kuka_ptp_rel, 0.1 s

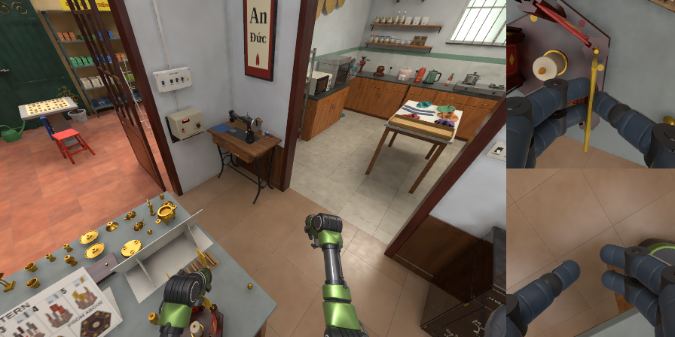R joints 13 11 93 12 -66 149, 594 -339 1028, 2 -14 -99, -97 -23 1, 16, tips 0 -17 145, 12 16 147, -12 16 147. L joints -12 -14 118 8 -67 156, 429 152 1012, 3 13 -99, 84 -54 -5, 0, tips 0 8 145, 12 -7 146, -12 -7 146. Torso joints 822. Base. Head -6 38. Camera 119 -10 1841, 78 -9 -61, -11 -99 0

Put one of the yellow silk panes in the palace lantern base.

R: GRIP(15.8)
L: PTP_REL {A1 0.08, A2 -0.14, A3 -1.75, A4 0.20, A5 1.86, A6 -0.39}
